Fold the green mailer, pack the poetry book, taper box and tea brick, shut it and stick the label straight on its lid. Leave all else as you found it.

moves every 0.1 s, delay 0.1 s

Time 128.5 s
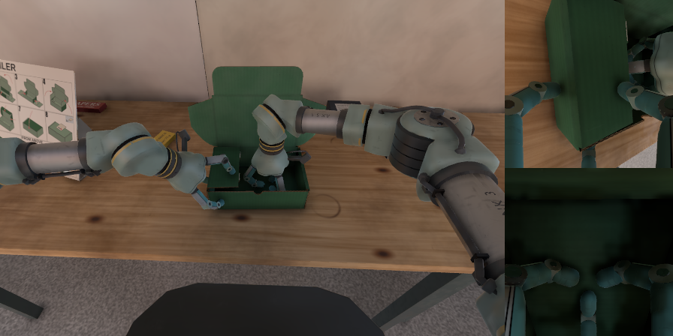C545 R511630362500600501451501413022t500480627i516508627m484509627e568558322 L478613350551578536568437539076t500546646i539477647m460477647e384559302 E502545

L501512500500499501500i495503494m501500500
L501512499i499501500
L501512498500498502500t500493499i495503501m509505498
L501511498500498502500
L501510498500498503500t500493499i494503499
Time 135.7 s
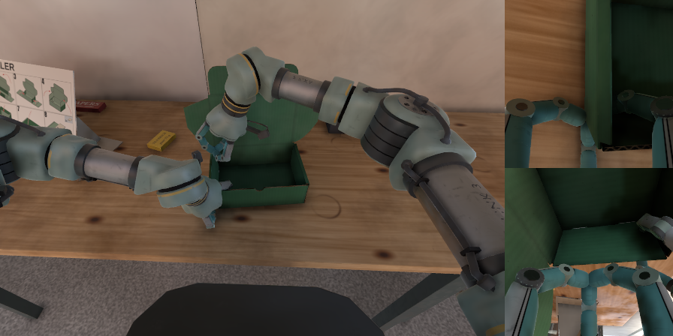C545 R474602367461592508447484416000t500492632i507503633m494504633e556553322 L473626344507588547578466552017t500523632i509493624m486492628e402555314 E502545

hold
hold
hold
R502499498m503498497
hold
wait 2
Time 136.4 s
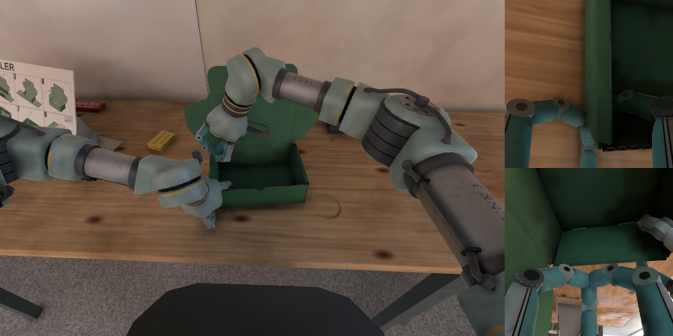C545 R475602367461592508447484416000t500492632i507503633m494504633e556553322 L473626344507588547578466552017t500523632i509493624m486492629e402555314 E502545

R501498498
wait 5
Lm505501499
L501500499
hold
hold
R517499497499498494500t500500499i499499498m502499498
R533499496498495487500t500492501i506504500m494504500
R547498495498493481500t500484501i514509500m485509500 Li491508489
R549498494498491479500t500482502i516509500m483510500
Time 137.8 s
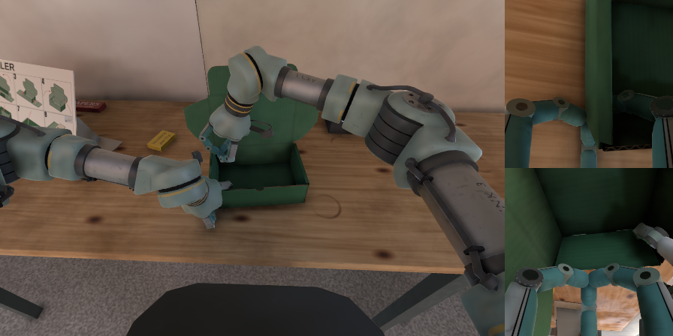C545 R479602366466594506448487415002t500490632i508504632m493504633e558551322 L473626344507588547578466552017t500523632i509493623m486492629e402556314 E502545

R549500494498491479500t500488501m488507500
R548504495497492480500t500495499i506503500
R545516496498494484500t500499499
R539528498498496489500t500501499i500501500
R532540499499497494500 Lm506500499
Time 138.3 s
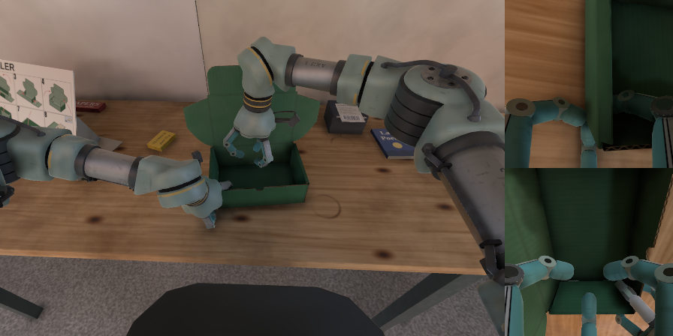C545 R500604364494600501457498410038t500473633i524513632m477514633e561541322 L473626344507588547578466552017t500523632i509493623m486492628e402556314 E502545

R525546500i499500500m501499500
R516546500
R508543499
R503535499
R501527499
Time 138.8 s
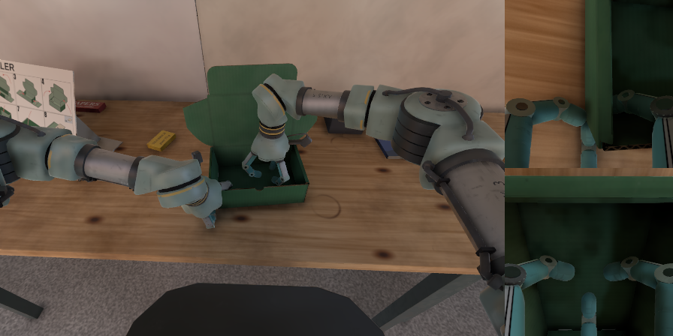C545 R510623365499600500459500409037t500474633i523513632m477513633e566552322 L473626344507588547578466552017t500523632i509493623m487492629e402556314 E502545

R500521499
R501517499
R501516498 Lm505501498
Rt500500501i499499501m501499501
R501515498499500499500t500503500i496498500m504497499 Lt499485495i486511488m511505496
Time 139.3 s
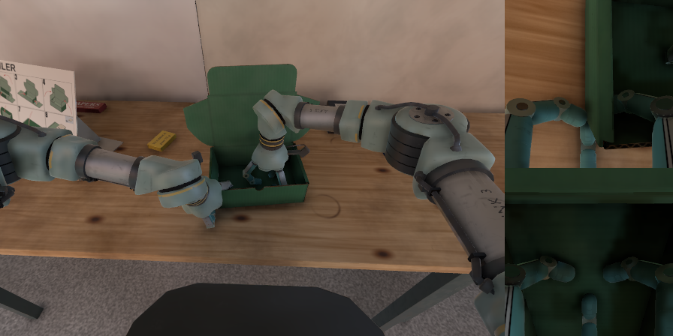C545 R510630366499600501459501409035t500474631i522513630m478513631e565556323 L473626345507588548578466552016t500523632i509494623m488492629e402556315 E502545

Rt500505499i493496498m508495497 L501499500
Rt500506499i492495497m509494497
R501513497t500504500i495497499m505496499 Lt499488493m512505494
Rt500501503i499499502m500499502 L501499500501500498500t499488493i486511486
Rt500499504i503501504m496501504 L501498499501500495500t499488493
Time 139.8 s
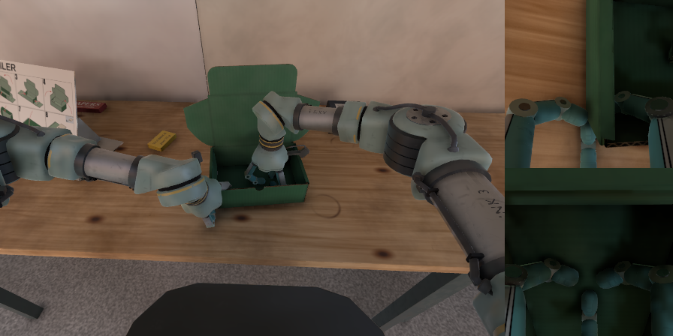C545 R511631366500600502459502409020t500479627i515509626m487508626e565557323 L473626345507588547578466552013t500519634i508494624m488492630e402556315 E502545

Rt500497505i504502505m495502505 L501496499502500492500
Ri505503505m494503505 L501494499502500491500
Rt500496505i506503505m493503505 L502493499502500491500
Rm493504505 L502491500502500492500t499488492m512506492
Rt500495505i507503505m492504505 L502490500501500494500
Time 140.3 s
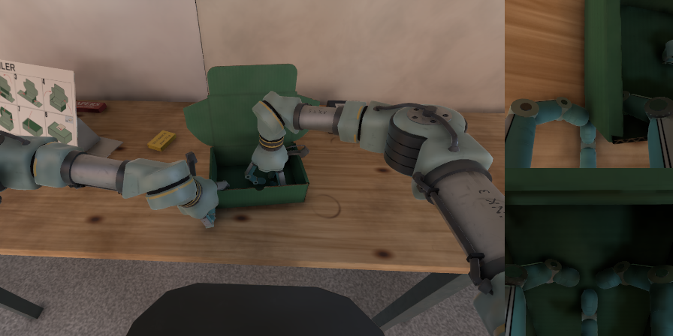C545 R511630366500600502459501409019t500480627i514509627m487508627e565557322 L473626344516586548574457552012t500519635i507495624m488492631e396559311 E502545

L502490501t499488491i488510489
Lt499487490i489509491
Ri507504506m492504506
L502492501
hold
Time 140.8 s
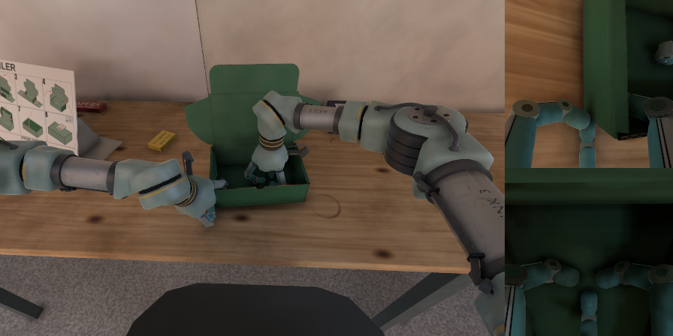C545 R511630366500600502459501409020t500480627i515509627m486509627e565557322 L474624344521585548572454551010t500519635i505495622m490492631e393560309 E502545

Rt500495505 L502492501t499487489i490509492m510507492
R501512496t500498505i504502505m496502505
R501507497499500500500t500502502i498499502m502499502 L502495501
R502500497500500500500t500507500i492495498m508495498 L502497501
R501489497t500512497i486492493m513492493 L502498501
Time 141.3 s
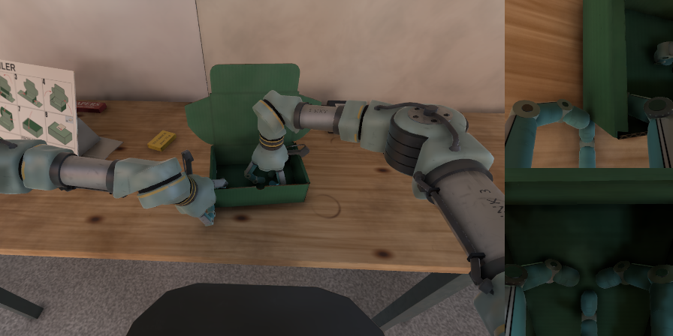C545 R511630366500600502459501409020t500480628i515509627m486509627e565556322 L474624344521585548572454551010t500519635i505494623m491492630e393559309 E502545

R501476497t500511497i487493493m513493493 L501500500t499487489i491509493m508507493
R496458498t500509497i490494495m510494495
R490446497t500507498i490496495m510495496 L500502497
R485449497500500502500t500497506i503503507m497503507 Lt499487489i493507495
R488467498500501502500t500499506i501502506m499502507
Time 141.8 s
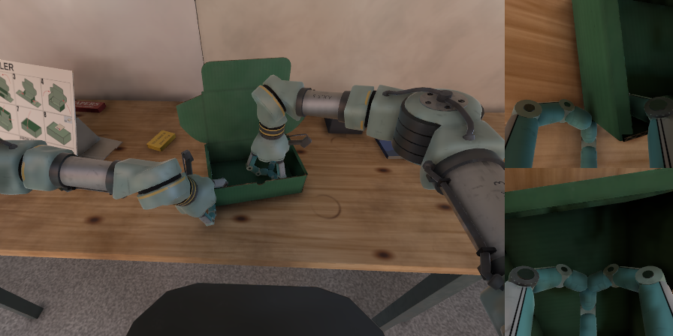C545 R510619365500600502459501409000t500491627i507502627m494503626e565549321 L474624344521585548572453551008t500519634i504496622m490494630e393559308 E502545

Rt500501504i500501504m500501505
Rt500504501i497499501m503499501
R501499499t500505500i496498500m504498500
Rt500502499i498499499m502499499 Lt499486489i494507497m510505493
Rt500507495i490494492m510494492 L500496498
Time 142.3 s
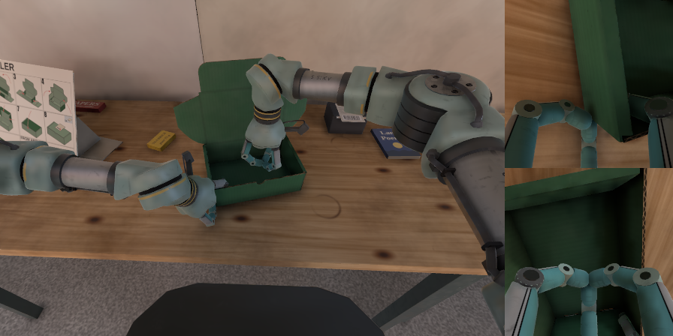C545 R506611365498600501458501409000t500492633i507504633m493504633e564544321 L474624344521585548572453551008t500519634i504496622m490494630e393560308 E502545

Rt500513490i483490485m517490484
Rt500516487i480489480m520488480
hold
Ri481490482 Lt499486488i495506498m510506492
R499496499t500511490i484491485m515490485 L501499499
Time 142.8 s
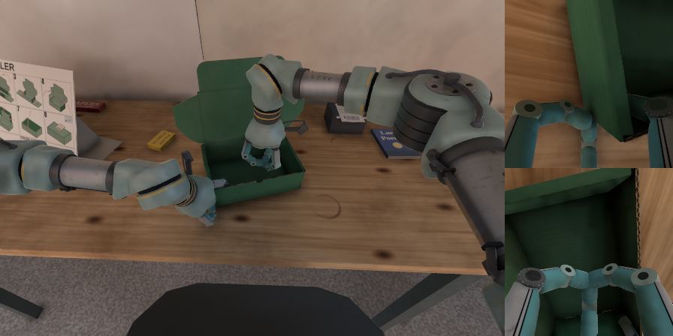C545 R506611365498600502458501409000t500494632i506503632m495503632e564544321 L474624344521585548572453551008t500519634i504496622m490494630e393559308 E502545

R492485500500500503500t500507494i489494491m510493491 L502501500
R481474501501501507500t500503497i494497495m505496495 L502502501
R464472503501503516500t500500499i499499499m500498499
R451477504501504523500 Lt499486488i496506499
R444485505501505527500
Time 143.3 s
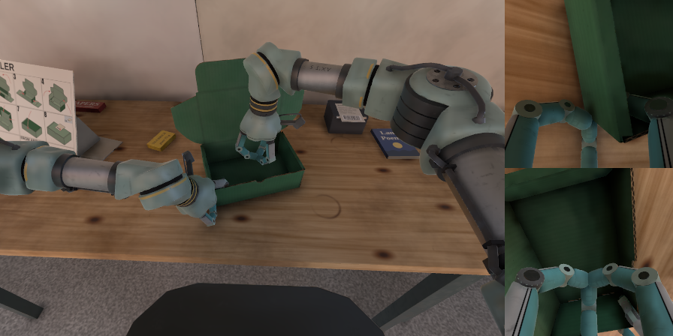C545 R500605366491600502457498410000t500492633i507503632m494503632e562542321 L474625344521585548572453551008t500519634i504496622m490495630e394560309 E502545

R444490505501505525500i498499498 L501500499
R449498501501504518500
R457503499501502510500
R473504497 Lt499486488i497506500m511506491
R488501498501500502500
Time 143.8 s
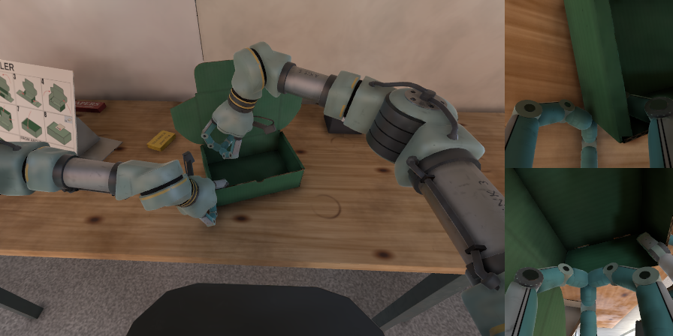C545 R476601367461592504454484413000t500491633i507503632m494503632e556551322 L474625344521585548572453551008t500519634i504496622m490495630e394560308 E502545

hold
hold
hold
R497503499500494500500 Lt499486487i497506501
R493507500500488500500
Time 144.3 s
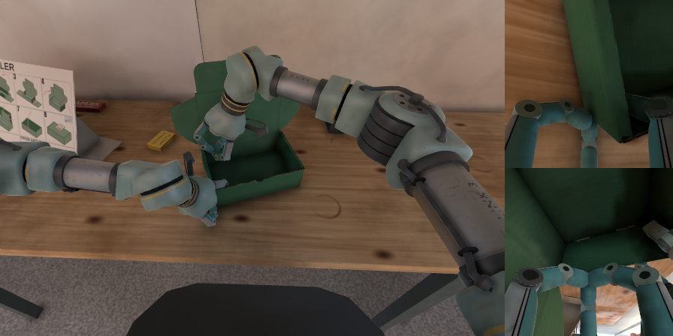C545 R473602367459591505454484412000t500491633i507503632m494503632e554552322 L474625344521585548572453551008t500518633i504496622m490495630e394560309 E502545

R490511501500482500500i497499498
R491511501500482500500 Lt499486488i498505502
R494511500500487500500
R498512499
R500513498 L501499499
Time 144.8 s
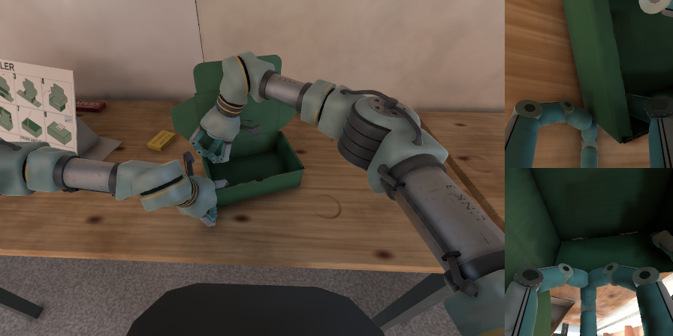C545 R470606368459591496474484405000t500491633i507503632m494503632e546554322 L474625344521585548572453551008t500519633i504496622m490495630e394560309 E502545

R502514498 L501500499
R502514498 L500502499
R502516498 L500501499t499485487i499505502m511507489
R501519498 L500503499t499486488i499505503m512507490
R501522498 L499504499
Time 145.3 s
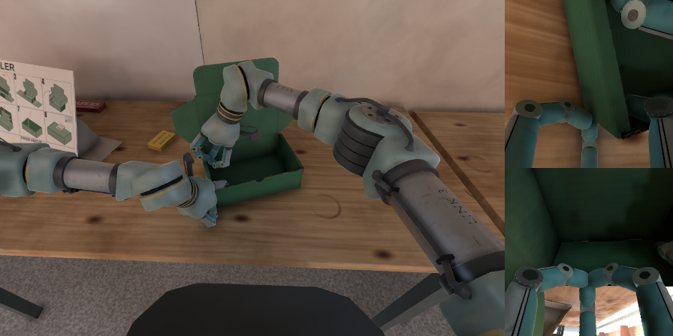C545 R469611368459591496475484404000t500491632i507503632m493502630e545557322 L474626344521585548571453552008t500519633i504497622m489495630e394561309 E502545

R501522498i497498499
Lt499485487m511506491
hold
Lt499486487i497505499m510505492
Rm504498504
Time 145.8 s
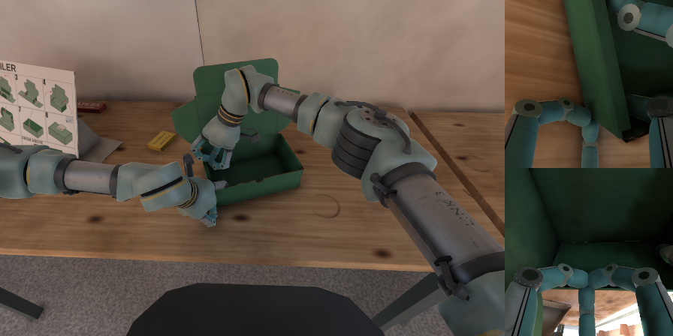C545 R469612369458591496476484404000t500491632i506503632m491502627e545558323 L474626345521585548571453552008t500519633i505496625m490496628e393562309 E502545

hold
Rm505498503 Lt499486489i496505499m509504494
R501512499t500499500i500500499m502499505 L500502500t500493495i498503499m505502497
R501503499500500500500t500490502i509505501m493504506 L501501500500500500500t500501500i499500500m500500501
R502490499t500482502i517510501m485509506 Lt500502500i501499500m499499500
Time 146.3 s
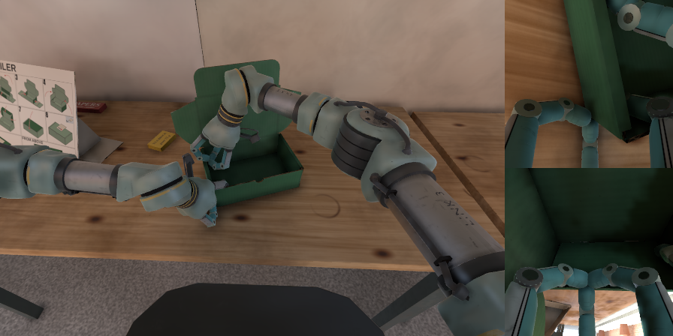C545 R469612369458591496476484404000t500491632i506503632m491502627e544558323 L474626345521585548571453552008t500519633i505496624m490496628e393562309 E502545

R503474499t500482501i517510501m483511506 L501500499t500502499i503498500m497498500
R516462499t500489499m483511504 L501488498t500503499i504498500m497498500
R539460499m493506501 L500469495t500507499i510495503m491494502
R562466500m498502500 L500451494t500509501i513493506m489493503
R574473500m501500500 L499442494t500505500i513493506m491494503
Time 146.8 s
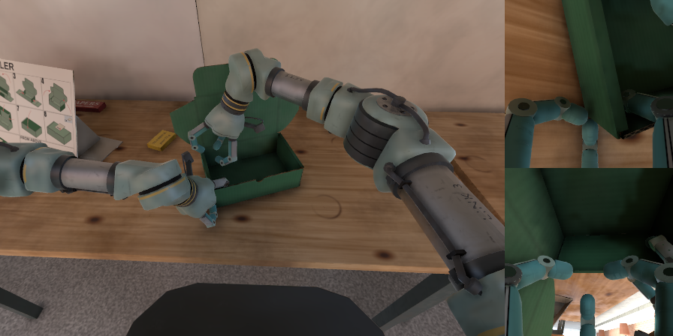C545 R474603368458591496476484404041t500471633i524513633m474514633e552552322 L474623344522585548571453552019t500525633i510494625m486493629e394559308 E502545

R577480493500500498500t500501500i500501500 L491441490499498501500t500500499i509495505m494496503
R574485482500499495500i499501500m502500500 L479442485496494500500t500498500e482460484
R569490466501498492500 L471453479492486499500t500498500i503499502
R563492454501498489500 L470468477488478499500m499499500
R561495447501498488500e558489476 L474483477484472499500
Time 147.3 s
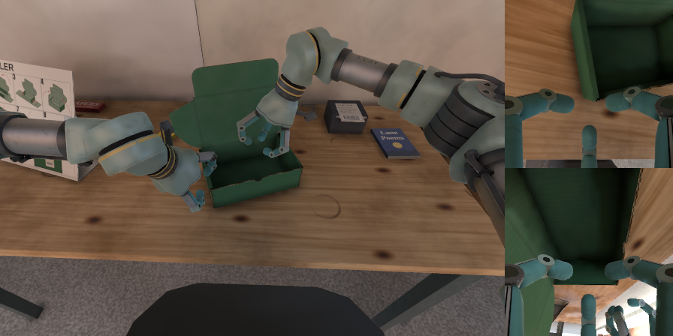C545 R505595364462592496475486404041t500472633i524514633m475514633e580546318 L468599339519587546568454558039t500529633i523487632m476487633e387543303 E502545

R560496446501498487500 L477491480482470499500
R560497446501497487500 L478494482482469499500i500499500
R559497446501497487500 L477495482482469499500
R559496445501497487500 L477494481482469499500
R559496445501498487500 L476495480482470498500
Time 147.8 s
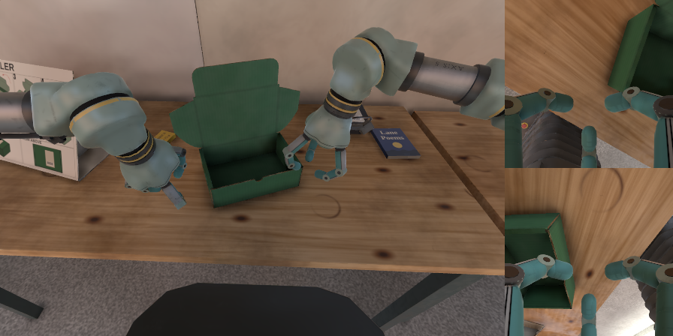C545 R532593342479598498477493403040t500472633i524514633m476514633e605540306 L456594330504596528534472590040t500528633i524486633m475486632e385538301 E502545

R559496445501498487500 L477495481482470498500
R559497445501498487500 L477495481482470498500
R546497457501498489500 L482496485486476499500
R527498474 L489497491492486500500
hold
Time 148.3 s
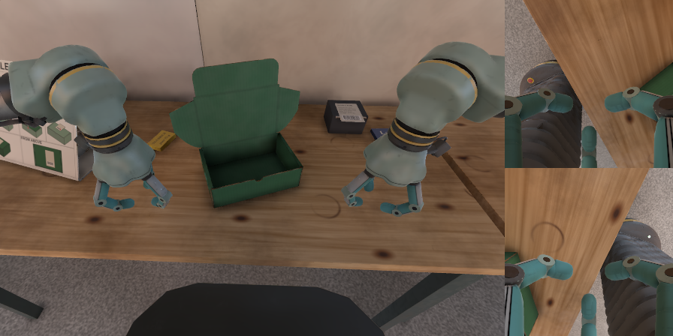C545 R558592319497600501479500402040t500472633i524514633m476514633e623535289 L446593322500600503490498599040t500528633i524486633m475486632e380539297 E502545

hold
L500499500500500500500
hold
hold
hold
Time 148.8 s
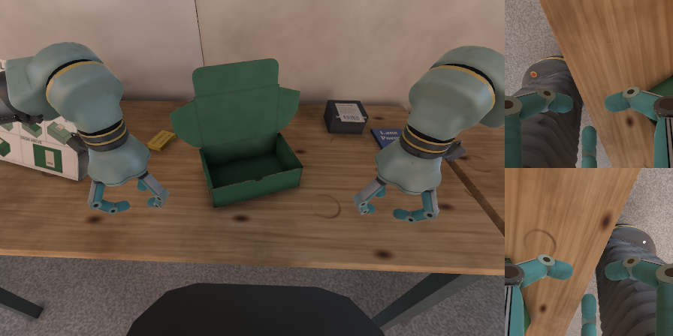C545 R560592317500600500479500402040t500472633i524514633m476514633e624534287 L445593321500600500485500599040t500528633i524486633m475486632e380540296 E502545

L500498498
R499499499
hold
hold
hold
B500499501
